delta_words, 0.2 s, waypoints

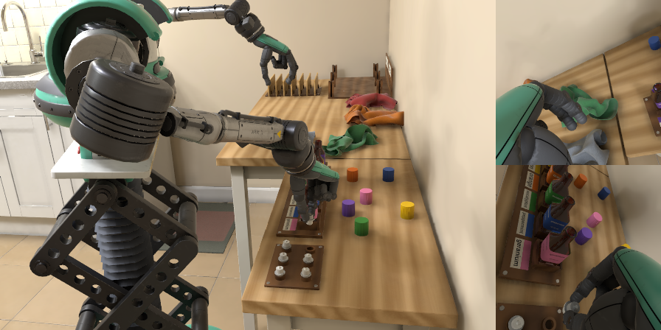R 91 437 865, -1 100 0, 59 0 81, 2, tips 15 35 125, 16 59 126, 6 44 66, -10 41 58, -21 41 53. L 70 273 1393, -1 100 -1, -99 -1 -10, 43, tips 15 -18 125, 24 -76 126, 7 -76 125, -10 -40 66, -21 -39 60. Camera 524, -2 35 93, 100 7 0

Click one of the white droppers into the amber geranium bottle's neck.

R right 4 up 39 away 38 ccw 6 close 2t501506498i501494498m500500501r499500501l500499501 L right 1 close 1t500500500i500499500m500499500l500500500
